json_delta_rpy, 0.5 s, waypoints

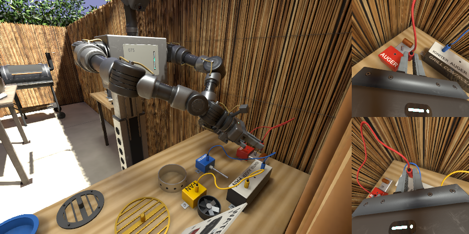R 774 57 1031, 73 46 -51, 53 -85 0, 14. L 668 195 921, 78 39 -49, 45 -89 0, 13. Base. Camera 922 -494 1346, -67 63 -39, 69 73 0

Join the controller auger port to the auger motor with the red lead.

{"right": {"position": {"x": -0.2, "y": -0.1, "z": -61.1}, "rotation": {"roll": 0.0, "pitch": 0.1, "yaw": 0.0}, "grip": 0.00}, "left": {"position": {"x": 0.2, "y": 0.0, "z": 0.0}, "grip": 0.00}, "base": {"forward": 0.1, "left": 0.0, "turn_left": 0.0}}
